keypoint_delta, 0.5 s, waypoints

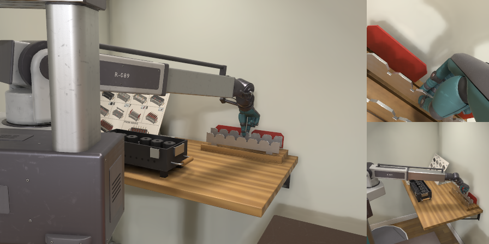R 273 338 1445, 0 100 0, 46 0 89, 0, tips 15 40 122, 23 54 121, 6 54 123, -8 28 67, -16 30 59. Base. Camera 427, 1 20 98, 100 -3 0

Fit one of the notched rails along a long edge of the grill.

R467433494t501515494i500495499m499492497r500500497l500501499 B500500500
